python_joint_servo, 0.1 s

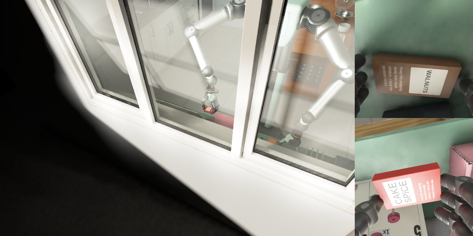R joints 75 40 -123 98 -37 -25 50, 494 -212 128, 24 7 -97, -2 100 6, 70, tips 0 -47 145, 23 39 147, 0 41 147, -23 33 146. L joints 54 50 -110 75 -26 -11 7, 472 371 23, 20 -7 -98, 26 97 -2, 115, tips 0 67 145, 23 -66 146, 0 -66 146, -23 -66 146. Torso joints 898. Base. Camera 1530 461 1365, -49 -48 -72, -61 79 -11
right.servo_j([1.313, 0.700, -2.145, 1.704, -0.637, -0.439, 0.869])
right.gripper.move(0.070)
right.move_thumb(0.000, -0.047, 0.145)
right.move_index(0.023, 0.039, 0.147)
right.move_middle(0.000, 0.041, 0.147)
right.move_ring(-0.023, 0.033, 0.146)
left.servo_j([0.939, 0.881, -1.918, 1.314, -0.447, -0.200, 0.114])
left.gripper.move(0.115)
left.move_thumb(0.000, 0.067, 0.145)
left.move_index(0.023, -0.066, 0.146)
left.move_middle(0.000, -0.066, 0.146)
left.move_ring(-0.023, -0.066, 0.146)
torso.move(0.898)
base.move(0.000, 0.000, 0.000)

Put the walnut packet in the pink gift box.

right.gripper.move(0.056)
right.move_thumb(0.000, -0.040, 0.145)
right.move_index(0.023, 0.034, 0.147)
right.move_middle(0.000, 0.033, 0.146)
left.servo_j([0.939, 0.880, -1.918, 1.314, -0.448, -0.201, 0.114])
left.gripper.move(0.105)
left.move_thumb(0.000, 0.061, 0.145)
left.move_index(0.023, -0.060, 0.146)
left.move_middle(0.000, -0.060, 0.146)
left.move_ring(-0.023, -0.060, 0.146)
